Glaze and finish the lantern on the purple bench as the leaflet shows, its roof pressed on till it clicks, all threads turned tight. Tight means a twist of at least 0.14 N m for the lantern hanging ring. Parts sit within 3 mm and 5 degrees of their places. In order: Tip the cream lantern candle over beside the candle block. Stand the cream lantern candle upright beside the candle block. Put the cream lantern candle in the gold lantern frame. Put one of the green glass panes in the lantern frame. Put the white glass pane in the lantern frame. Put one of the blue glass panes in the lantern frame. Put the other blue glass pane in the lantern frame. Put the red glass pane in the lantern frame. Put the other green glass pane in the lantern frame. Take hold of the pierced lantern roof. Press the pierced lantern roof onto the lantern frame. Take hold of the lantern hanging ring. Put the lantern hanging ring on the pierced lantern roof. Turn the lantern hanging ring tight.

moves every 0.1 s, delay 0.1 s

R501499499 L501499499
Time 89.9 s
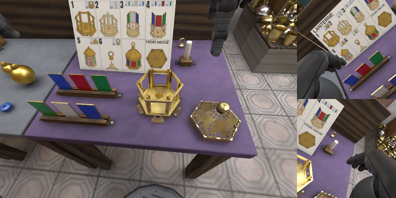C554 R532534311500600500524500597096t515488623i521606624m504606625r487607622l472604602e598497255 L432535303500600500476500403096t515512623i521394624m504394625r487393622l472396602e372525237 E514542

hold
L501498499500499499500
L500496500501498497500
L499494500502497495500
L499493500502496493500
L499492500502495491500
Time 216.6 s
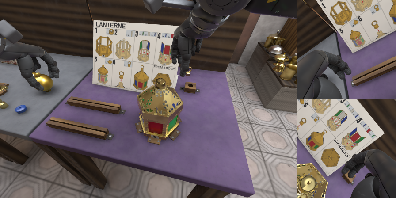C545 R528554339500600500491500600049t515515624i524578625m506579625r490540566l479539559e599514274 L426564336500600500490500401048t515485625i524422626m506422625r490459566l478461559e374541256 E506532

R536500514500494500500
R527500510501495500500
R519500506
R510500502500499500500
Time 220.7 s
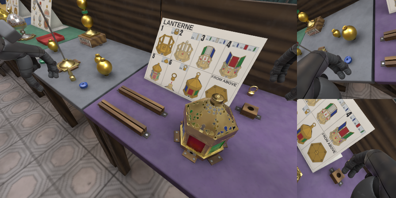C545 R583555314500600500521500598049t515515624i524578625m506579625r490540566l479539559e635529237 L426564336500600500490500401048t515485625i524422626m506422625r490459566l478461559e374541256 E506532

R512499483500504499500 B503495522
R511499484500504500500 B503495522
R511499484499505500500 B503495521
R510500485499505500500 B502496519
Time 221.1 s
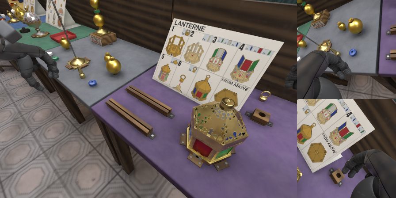C545 R588555307500600501528499596049t515515624i524578625m506579625r490540566l479539559e637532233 L426564336500600500490500401048t515485625i524422626m506422625r490459566l478461559e373541255 E506532

R509499485500504500500 B502496519
R508499486500503500500 B502496518
R508499486500503500500 B502496517
R507500487500503500500 B502496515
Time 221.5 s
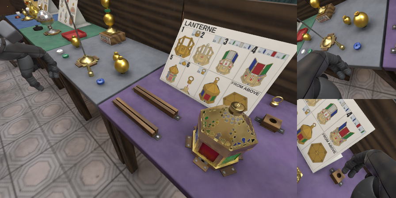C545 R591555302500600500533500594049t515515624i524578625m506579625r490540566l479539559e638535229 L426564337500600500490500401048t515485625i524422626m506422625r490459566l478461559e373541256 E506532

R507499488500503500500 B502496514
R506499489500503500500 B502497513
R505499490500503500500 B502497512
R504499491 B502498510
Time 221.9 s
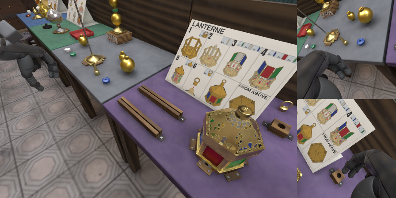C545 R594555297500600501537500593049t515515624i524578625m506579625r490540566l479539559e639538225 L426564337500600500490500401048t515485625i524422626m506422625r490459566l478461559e373541256 E506532

R504499492500502500500 B501498509
R503499493 B501498508
R502499494 B501498506
R502499495499501500500 B500499504
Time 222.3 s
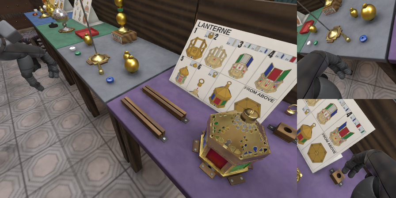C545 R595555295500600501540499592049t515515624i524578625m506579625r490540566l479539559e640539223 L426564337500600500490500401048t515485625i524422626m506422625r490459566l478461559e373541256 E506532

B500500503
R500498497
hold
hold
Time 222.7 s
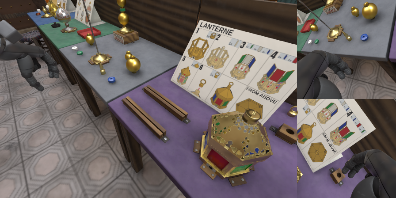C545 R596555294500600500540500592049t515515624i524578625m506579625r490540566l479539559e640539223 L426564337500600500490500401048t515485625i524422626m506422625r490459566l478461559e373541256 E506532

hold
E492500
E470500
E437498
E404497
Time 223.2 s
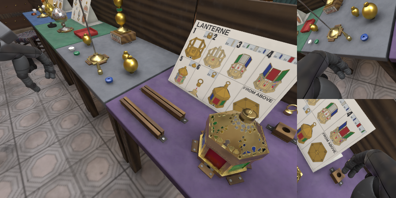C545 R593555297500600500537500593049t515515624i524578625m506579625r490540566l479539559e640539227 L422564334500600500493500400048t515485625i524422626m506422625r490459566l478461559e372541252 E504532

E379496
E367496
E371496
E390496
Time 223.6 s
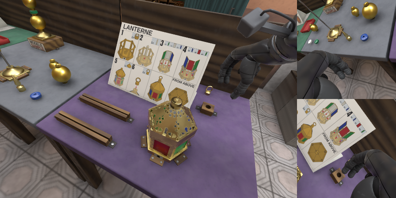C543 R555555329500600500493500600049t515515624i524578625m506579625r490540566l479539559e627539287 L384564287500600500538500407048t515485625i524422626m506422625r490459566l478461559e376541191 E478531

E422497
hold
hold
hold
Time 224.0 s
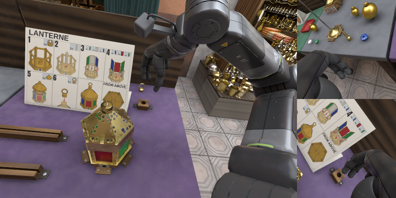C539 R512556340500600500454500589049t515515624i524578625m506579625r490540566l479539559e595540329 L371565235500600500571500430048t515485625i524422626m506422625r490459566l478461559e401542144 E455530

hold
hold
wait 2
R501505510500499500500
R502512521500497500500
